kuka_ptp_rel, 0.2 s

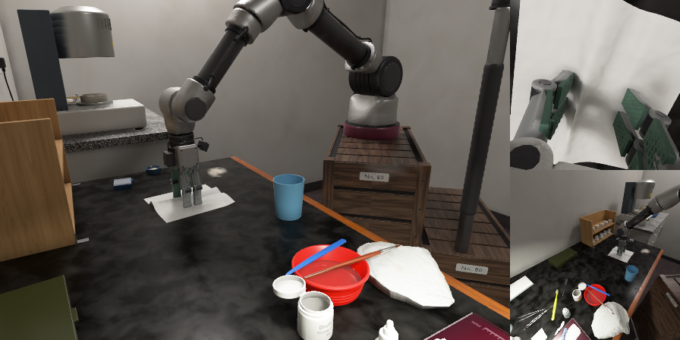R joints -50 53 86 0 41 -1, 729 365 17, 0 0 -100, -77 64 0, 59. Camera 286 1145 376, 29 -90 -31, -96 -30 -3

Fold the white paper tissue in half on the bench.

PTP_REL {A1 0.06, A2 -0.22, A3 0.22, A4 0.03, A5 -0.16, A6 -0.10}
GRIP(49.1)
